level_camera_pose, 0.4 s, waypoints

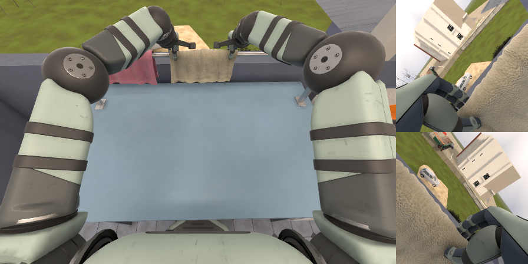R 128 388 616, -1 98 21, 0 -21 98, 21, tips 12 20 105, 18 53 106, 3 54 106, -10 54 103. L -89 388 616, 0 98 22, 0 22 -98, 20, tips 13 -17 105, 18 -49 106, 3 -49 107, -11 -49 104. Base. Head 0 57. Camera 1474, 0 85 53, 100 0 0
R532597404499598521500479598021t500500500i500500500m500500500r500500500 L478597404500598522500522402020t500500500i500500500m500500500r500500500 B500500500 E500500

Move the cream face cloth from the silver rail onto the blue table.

R532595403499598521500479598000t501518495i499489496m500494498r500497499 L478595403500597522500522403004t501482496i499510497m501508497r501505498
